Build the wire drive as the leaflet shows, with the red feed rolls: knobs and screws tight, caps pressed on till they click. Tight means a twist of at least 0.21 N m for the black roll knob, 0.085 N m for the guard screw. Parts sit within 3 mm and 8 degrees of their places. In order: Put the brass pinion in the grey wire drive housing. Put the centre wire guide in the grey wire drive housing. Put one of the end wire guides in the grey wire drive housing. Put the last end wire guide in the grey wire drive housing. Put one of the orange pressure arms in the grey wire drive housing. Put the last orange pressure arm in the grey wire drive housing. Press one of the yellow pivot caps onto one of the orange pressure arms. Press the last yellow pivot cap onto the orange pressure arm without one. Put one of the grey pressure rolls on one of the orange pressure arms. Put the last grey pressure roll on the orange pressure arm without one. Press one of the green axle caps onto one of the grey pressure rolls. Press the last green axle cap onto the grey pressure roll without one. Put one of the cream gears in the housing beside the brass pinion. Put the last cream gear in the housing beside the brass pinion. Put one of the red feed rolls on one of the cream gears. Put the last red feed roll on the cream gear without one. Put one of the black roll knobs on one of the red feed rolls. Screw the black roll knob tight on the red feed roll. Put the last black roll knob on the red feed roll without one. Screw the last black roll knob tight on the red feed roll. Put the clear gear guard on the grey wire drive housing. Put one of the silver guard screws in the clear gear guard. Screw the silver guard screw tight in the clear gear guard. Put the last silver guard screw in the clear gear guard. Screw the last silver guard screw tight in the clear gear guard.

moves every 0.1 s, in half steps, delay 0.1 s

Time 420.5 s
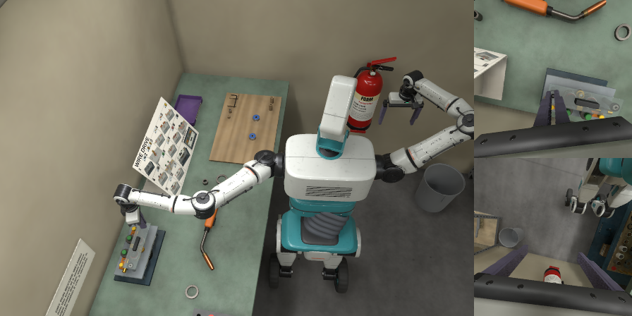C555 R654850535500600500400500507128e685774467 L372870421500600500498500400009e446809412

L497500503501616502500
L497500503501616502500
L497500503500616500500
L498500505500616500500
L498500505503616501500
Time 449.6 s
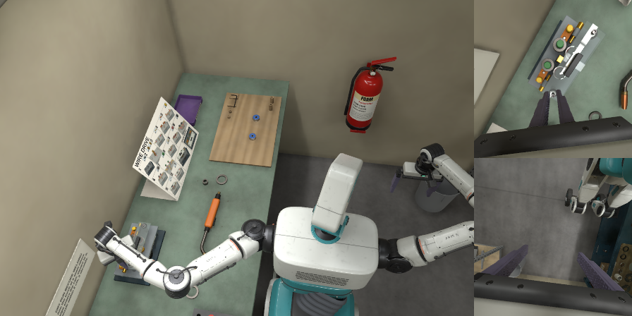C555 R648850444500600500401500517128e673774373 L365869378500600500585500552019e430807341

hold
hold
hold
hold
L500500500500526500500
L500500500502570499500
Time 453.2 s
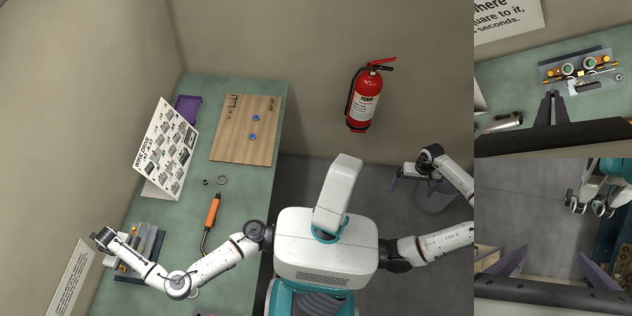C555 R648850443500600500401500517128e673774373 L365869378500600500526500597009e429814340

hold
hold
hold
hold
hold
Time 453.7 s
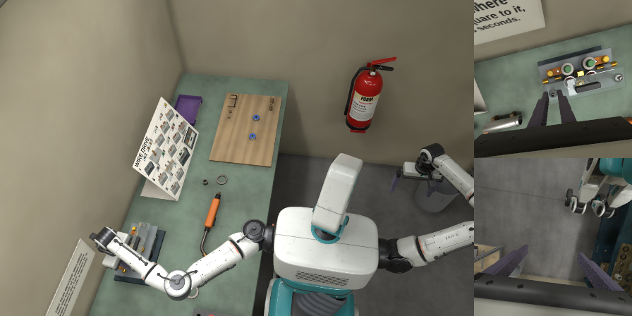C555 R648850444500600500401500517128e673774373 L365869378500600501526500597023e429814340

hold
L500500500500492500500
L500502500499454498500
L500502500499412498500
L500500500498394501500
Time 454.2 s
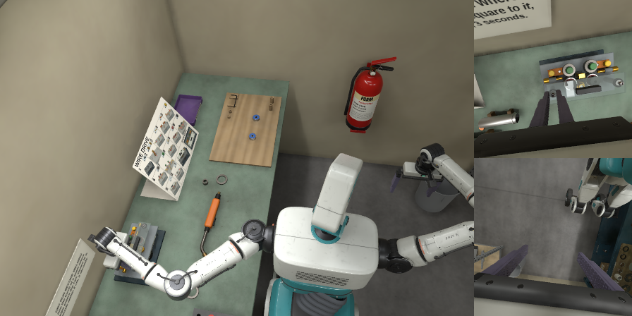C555 R648850444500600500401500517128e673774373 L365870378501600500501500600018e429814341

L500498500498390501500
L502500499500390500500
L500500500500390500500
L500500500500390500500
L501500502500392500500
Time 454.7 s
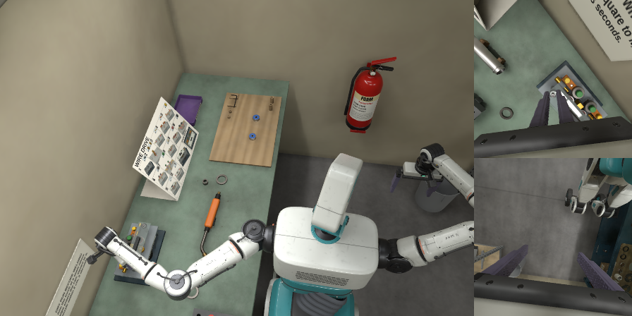C555 R648850444500600500401500517128e673774373 L365869378500600500408500540018e429813341

L500500500500392500500
L499500498500390500500
L499500498500390500500
L500500500500390500500
L500500500500390500500
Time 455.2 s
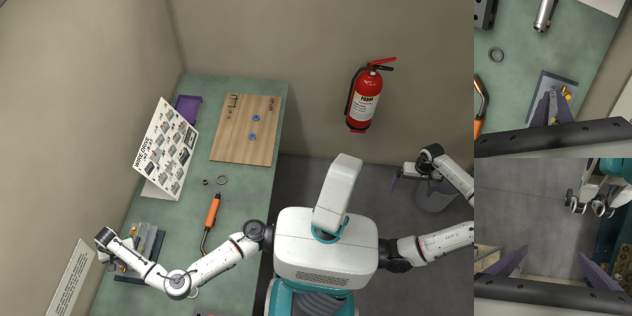C555 R648850444500600500401500517128e673774373 L365869378500600500420500440018e429812341

L500500500500390500500
L500500500500390500500
L500500500502390499500
L500500500502392499500
L502500499500392500500
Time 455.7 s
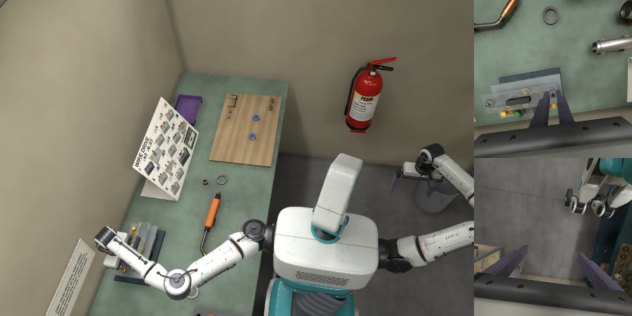C555 R648850444500600500401500517128e673774373 L365869378500600500503500400018e429811341

L501500502500390500500
L500500500500390500500
L500500500500390500500
L500500500500390500500
L500500500500390500500
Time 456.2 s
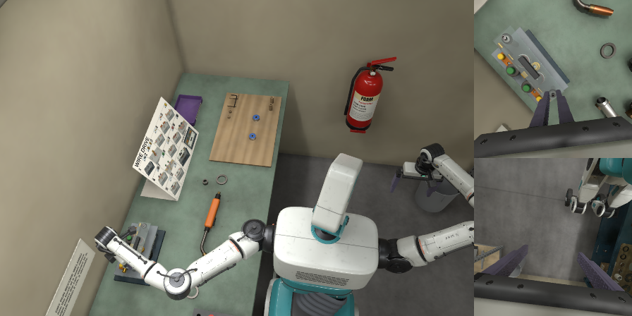C555 R648850444500600500401500517128e673774373 L365869378500600500593500464018e430810341

L500500500502390499500
L500500500500392500500
L500500500500398500500e503484501
L501500502501438502500
L500500500500480500500
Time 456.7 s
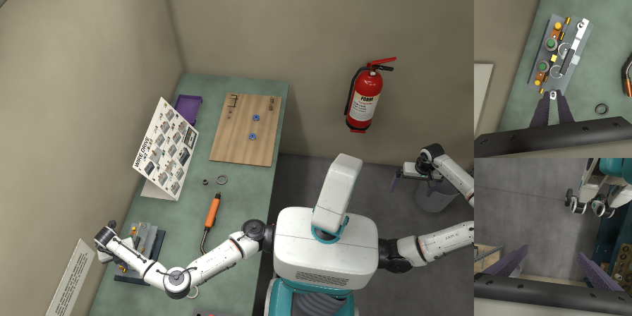C555 R648851444500600500401500517128e673774373 L365870378500600500587500549018e430807341

L500500500
L500500500500500500500
L500500500
L500500500500500500482
hold
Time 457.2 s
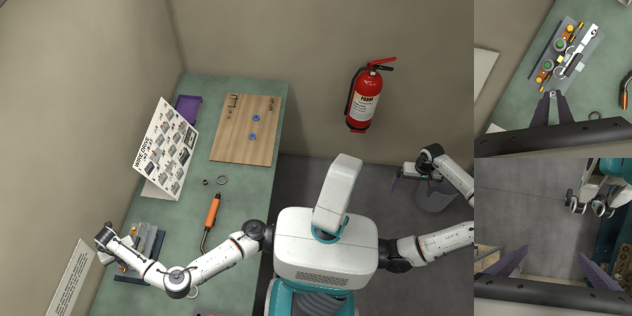C555 R648850444500600500401500517128e673774373 L365869378500600500585500552018e430807341

hold
hold
hold
hold
L500500500500508500500
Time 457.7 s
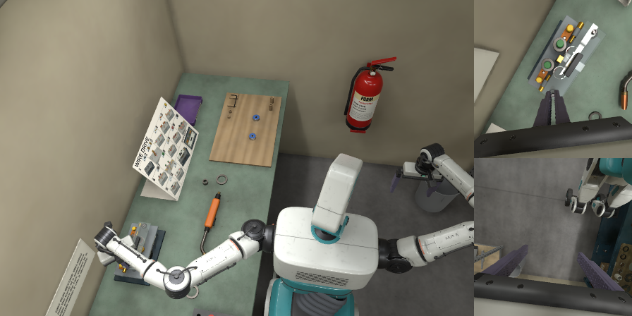C555 R648850444500600500401500517128e673774373 L365870378500600500585500552009e430807341

L500500500500548500500
L500500500500590500500
L500500500500606500500
L500500500500608500500
L500500500500610500500
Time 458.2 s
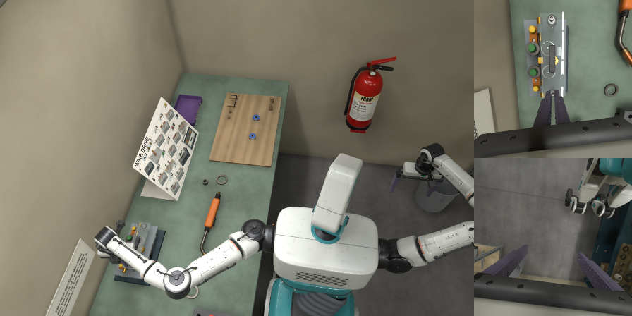C555 R648850444500600500401500517128e673774373 L365870378500600500597500477009e430809341

L500500500500610500500
L500500500500610500500
L500500500502610499500
L500500500502608499500
L500500500500608500500
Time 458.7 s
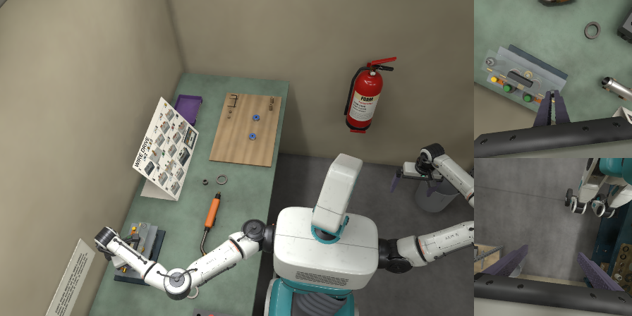C555 R648850444500600500401500517128e673774373 L365870378500600500527500404009e430811341

L500500500500610500500
L500500500500610500500
L498500501501610502500
L498500501501610502500
L498500501500610500500
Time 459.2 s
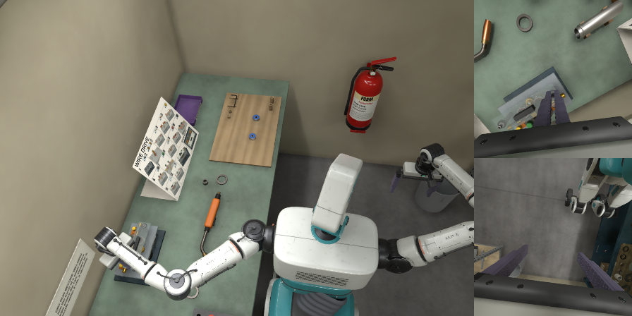C555 R648850443500600500401500517128e673774373 L365870378500600500429500430009e429812340

L500500500500610500500
L500500500501608502500
L500500500501608502500
L500500500500610500500
L500500500500610500500
